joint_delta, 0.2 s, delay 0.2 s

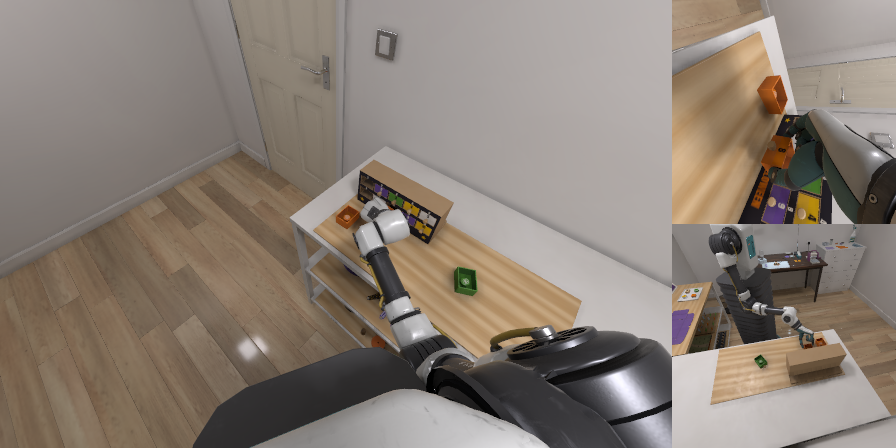R joints 9 6 87 -9 -46 -37, 537 -335 75, 28 -58 -77, 89 46 -2, 30, tips 15 16 124, 15 77 125, 7 45 63, -10 42 56, -22 41 51. Torso joints 449. Base. Camera 62 -27 745, 59 -19 -78, -31 -95 0

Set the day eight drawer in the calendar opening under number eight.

R549516490547402541485t501516498i501485498m500500500r500500500l501500501 B500500500
